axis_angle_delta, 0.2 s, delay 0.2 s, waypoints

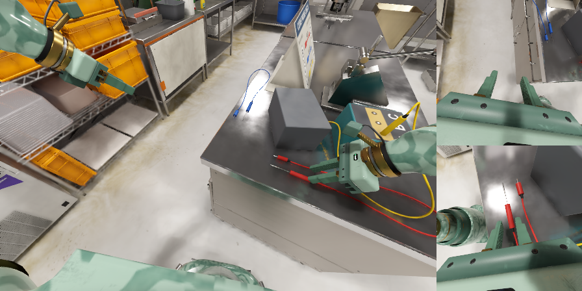R 417 -214 46, 15 48 -86, 95 -31 0, 26. L 513 326 196, 52 -30 -80, -50 -87 0, 50. Base. Camera 178 12 427, 61 10 -79, 16 -99 0

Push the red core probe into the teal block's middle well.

right position: 0.3 0.5 -0.7; rotation: -0.34 0.00 0.94 1.4; gripper: 3.2
base: 0.0 0.0 0.0
